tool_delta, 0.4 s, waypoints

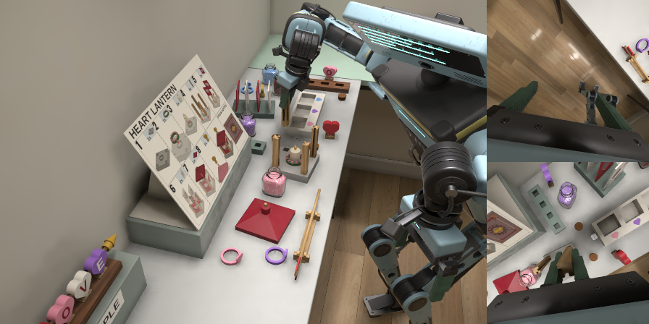R 108 692 1180, -20 96 18, 61 -2 79, 18. L 282 621 494, 0 100 0, -22 0 97, 110. Base. Camera 889, -2 61 79, 100 3 0

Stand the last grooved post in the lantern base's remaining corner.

R476495546507500476482 L500500500 B500500500
